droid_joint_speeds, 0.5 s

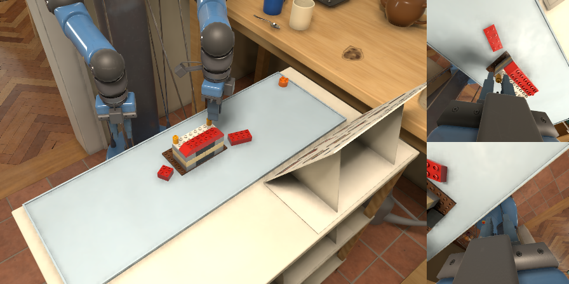R joints 7 -24 118 0 -94 23, 282 -241 65, 0 0 -100, -50 -87 0, 24. L joints -36 10 95 0 -105 73, 418 -29 122, 0 0 -100, 60 -80 1, 20. Torso joints 784. Base. Camera 974 -502 804, -51 44 -74, 63 78 3

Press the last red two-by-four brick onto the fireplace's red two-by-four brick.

[0.00, 0.00, 0.00, 0.00, 0.00, 0.00, 0.74, 0.28, 0.00, -0.17, 0.00, 0.15, 0.63, 0.56, 0.000, 0.000, 0.000, 0.000]
